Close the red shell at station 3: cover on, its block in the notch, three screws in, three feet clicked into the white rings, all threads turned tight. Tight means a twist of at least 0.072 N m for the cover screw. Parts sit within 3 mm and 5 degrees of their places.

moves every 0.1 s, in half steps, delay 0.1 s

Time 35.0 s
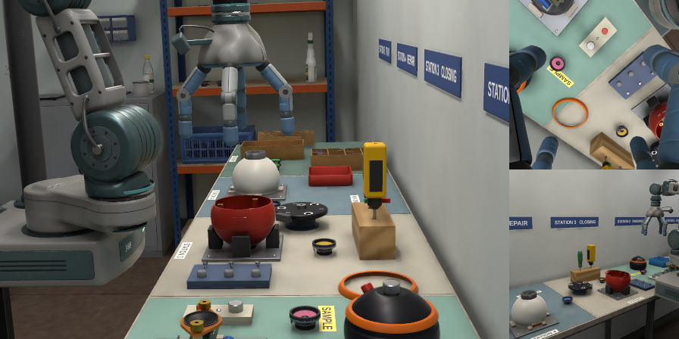C512 R491542529500600500506499600139t500421658i579500658m500579658r421500658e422485545

R519524599t500522501i468500501m500468501r532500501e507506541
R521526600500498500500t500501500i499500500m500499500r501500500
R525532600500496500500t500492499i509500498m500509498r491500498
R525532600
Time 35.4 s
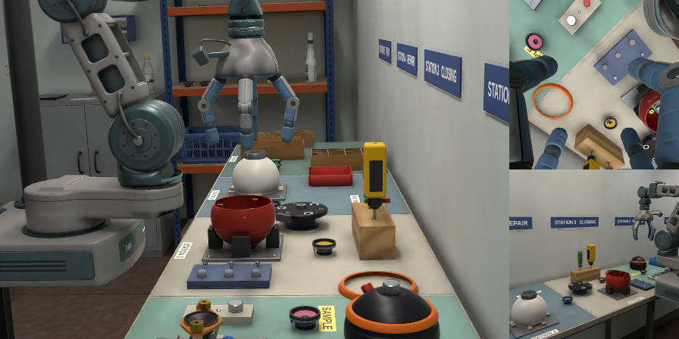C512 R496548550500600500505500600115t500431659i565500660m500565660r435500660e425485552

R525532600
R525532600500498498500
R525534600
R523534600502498500500
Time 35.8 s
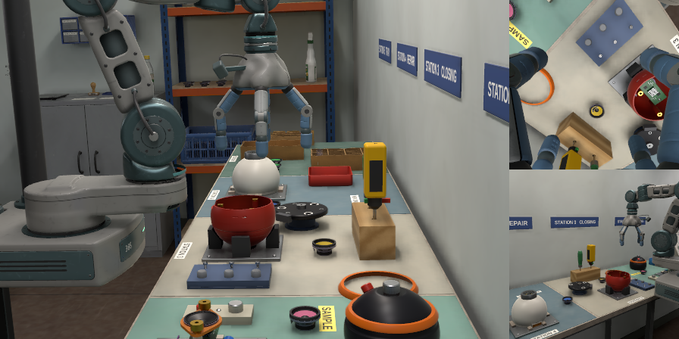C512 R502555572500600499503501600134t500423658i576500658m500576658r424500658e433482557

R523534600
R525534598502498498500
R525534598
R525536600502498498500
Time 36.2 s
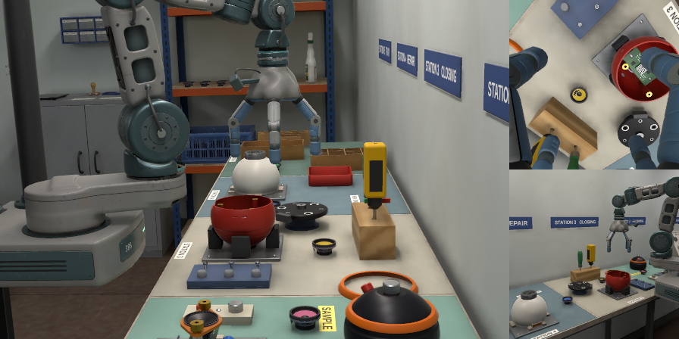C512 R507563593500600499502501600135t500423658i577500658m500576658r423500658e445480567

R525538600
R525538598502498498500
R525538598502496498500
R525538598
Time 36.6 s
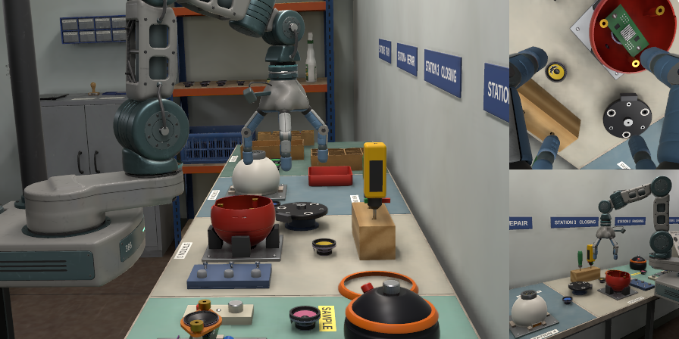C512 R512570612500600499501501600135t500423658i577500658m500577658r423500658e454480577

R525540598
R524542594502498500500
R523544588
R519542573
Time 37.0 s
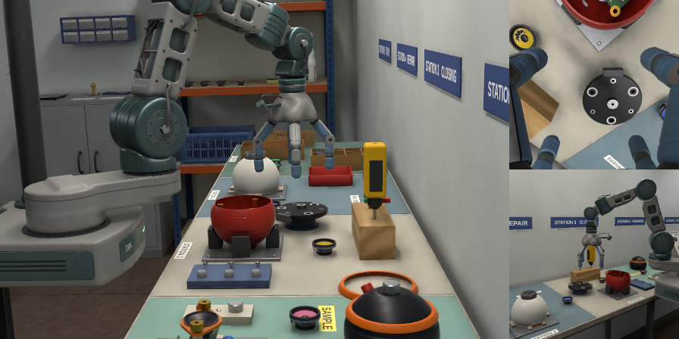C512 R517580635499600499498501600135t500423658i577500658m500577658r423500658e468486596

R516538559504498499500
R511532538
R507526521
R503516510
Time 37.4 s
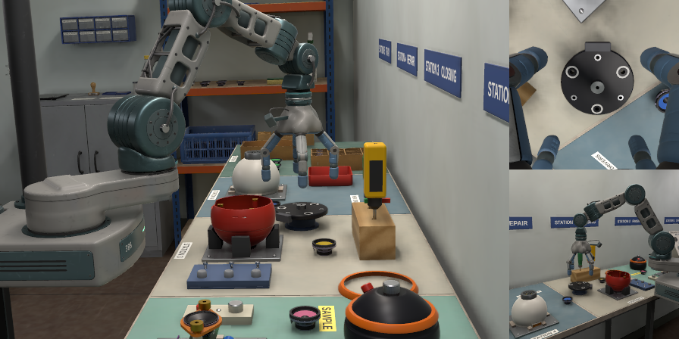C512 R520587646500600500498500600135t500423658i577500658m500577658r423500658e472491602

hold
hold
hold
R502514500
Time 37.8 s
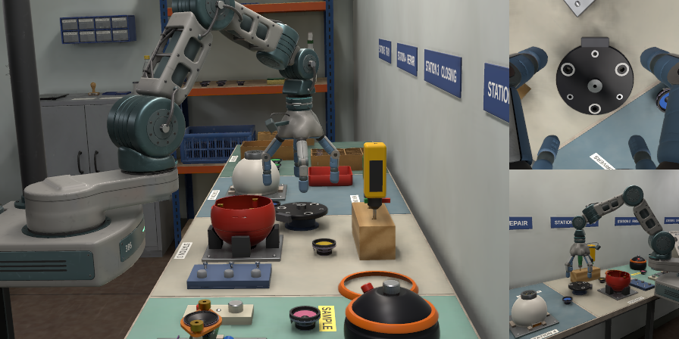C512 R520589647500600500498500600135t500423658i577500658m500577658r423500658e473491603

R500532500
R500548500
R500554502
R500552502
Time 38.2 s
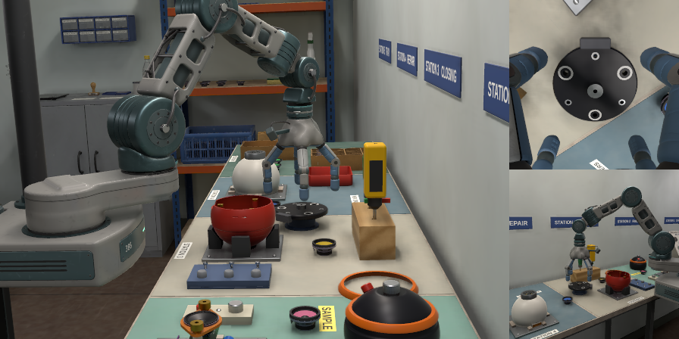C512 R520595647500600500498500600135t500423658i577500658m500577658r423500658e475493605

R500544500
R500534498
R498524498
R498512500
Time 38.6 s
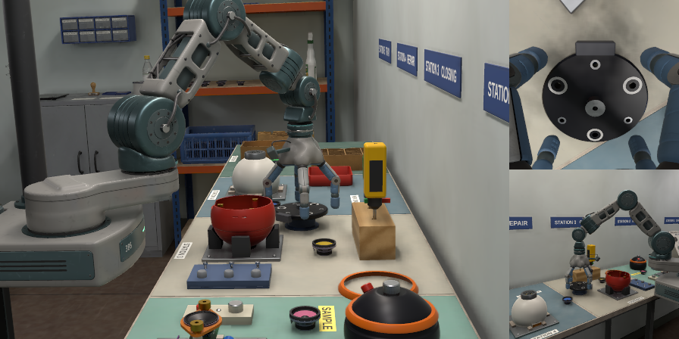C512 R521606648500600500498500600135t500423658i577500658m500577658r423500658e478497608

hold
hold
Rt500504500i496500500m500496500r504500500
hold
Rt500504500i496500500m500496500r504500500
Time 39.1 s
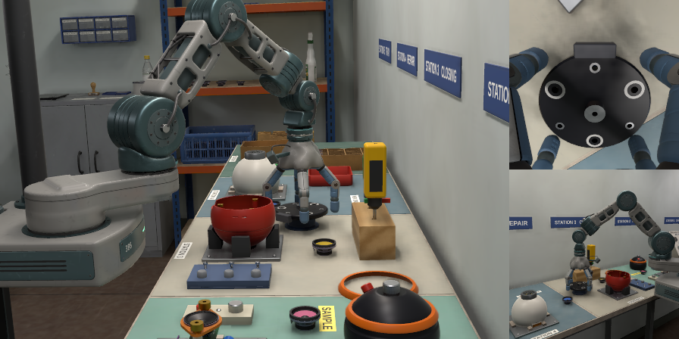C512 R520606648500600500498500600129t500426658i574500658m500574658r426500658e478497608

Rt500504500i496500500m500496500r504500500
Rt500504500i496500500m500496500r504500500
Rt500504500i496500500m500496500r504500500
Rt500504500i496500500m500496500r504500500
Rt500499500i501500500m500501500r505500500
Rt500502500i496500500m500496500
Rt500506500i490500500m500490500r509500500
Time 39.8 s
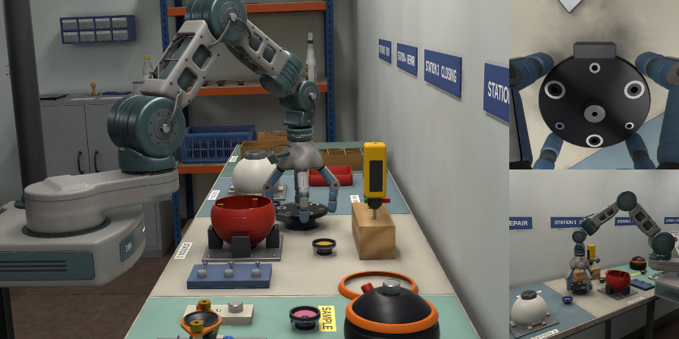C512 R520606648500600500498500600122t500430658i571500658m500571658r431500657e478497608

R500498500t500509500i485500500m500485500r513500500
R500484500
R500466500500502500500
R499446496500512500500
R493434491500522500500
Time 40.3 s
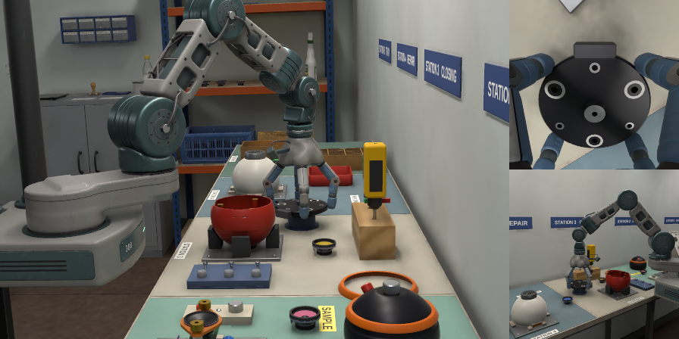C512 R520602648500600500499500600118t500432657i569500657m500569657r432500657e476495606

R483426478500530500500
R470426464498534500500
R460436448498536502500e443460456
R454450439500536502500
